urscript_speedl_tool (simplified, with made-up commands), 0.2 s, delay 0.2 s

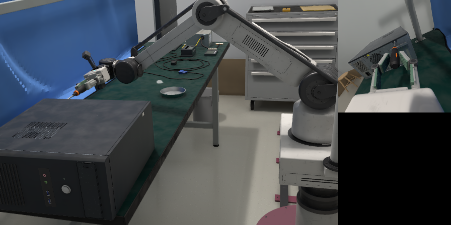R -330 413 1342, -23 0 -97, -93 29 22, 27. Camera 563, -2 37 93, 100 6 0

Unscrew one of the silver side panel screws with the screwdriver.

speedl(in_tool([-0.003, -0.007, 0.005, 0.00, 0.00, 0.00]), a=5)
rq_move(255)
